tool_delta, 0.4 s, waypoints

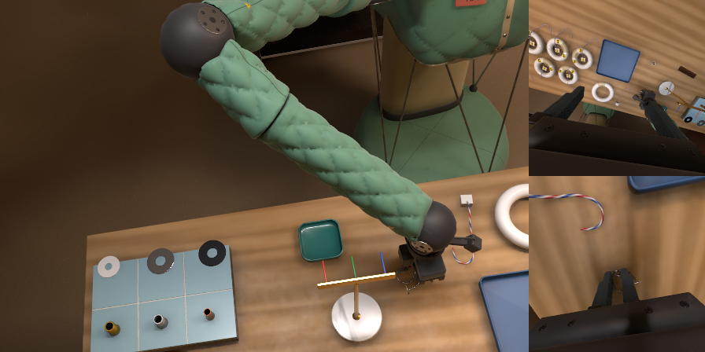R 156 1201 437, 0 100 0, 17 0 -98, 16. L 383 790 341, 0 100 0, -98 0 -18, 110. Camera 2025, -12 87 49, 99 13 0

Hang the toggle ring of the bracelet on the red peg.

R500499512 L500499500500500500500
